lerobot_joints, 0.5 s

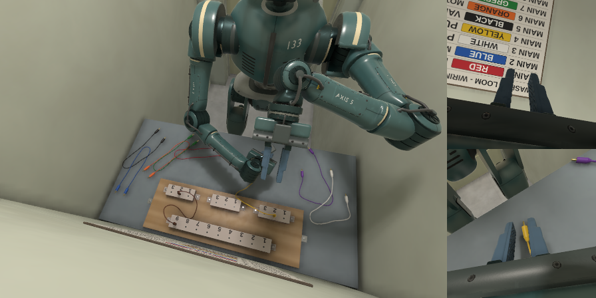R joints 39 6 -63 78 85 -100 85, 276 63 53, -69 27 -67, 37 93 0, 20. L joints 96 24 -69 114 47 -104 75, 511 58 450, 82 0 -57, 0 100 1, 22. Torso joints 454. Base. Camera 676 18 906, -41 -16 -90, -24 97 -6
{"right_j1.pos": 38.7, "right_j2.pos": 5.7, "right_j3.pos": -63.1, "right_j4.pos": 78.1, "right_j5.pos": 84.5, "right_j6.pos": -99.8, "right_j7.pos": 85.2, "right_grip.pos": 18, "left_j1.pos": 95.8, "left_j2.pos": 24.2, "left_j3.pos": -68.7, "left_j4.pos": 114.4, "left_j5.pos": 47.4, "left_j6.pos": -103.8, "left_j7.pos": 75.5, "left_grip.pos": 20, "t1.pos": 453.8, "forward.pos": 0.0, "left.pos": 0.0, "turn_left.pos": 0.0}

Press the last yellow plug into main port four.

{"right_j1.pos": 37.5, "right_j2.pos": 4.5, "right_j3.pos": -64.4, "right_j4.pos": 72.0, "right_j5.pos": 82.4, "right_j6.pos": -97.3, "right_j7.pos": 79.7, "right_grip.pos": 18, "left_j1.pos": 95.7, "left_j2.pos": 24.3, "left_j3.pos": -68.7, "left_j4.pos": 114.4, "left_j5.pos": 47.4, "left_j6.pos": -103.8, "left_j7.pos": 75.5, "left_grip.pos": 20, "t1.pos": 453.8, "forward.pos": 0.0, "left.pos": 0.0, "turn_left.pos": 0.0}
